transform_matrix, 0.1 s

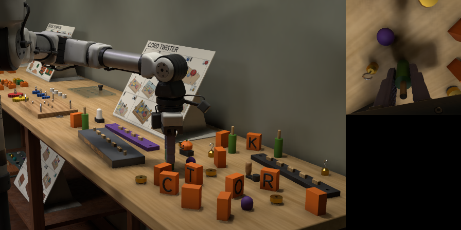R 538 265 35, -1 0 -100, 38 -93 0, 21. Base. Camera 850 -920 434, -24 94 -23, 97 25 0
matrix: 0.926 0.377 -0.006 0.538 0.377 -0.926 -0.001 0.265 -0.006 -0.002 -1.000 0.035; gripper: 0.021
base: 0.000 0.000 0.000

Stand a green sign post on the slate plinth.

matrix: 0.926 0.377 -0.005 0.538 0.377 -0.926 0.000 0.265 -0.005 -0.001 -1.000 0.058; gripper: 0.000
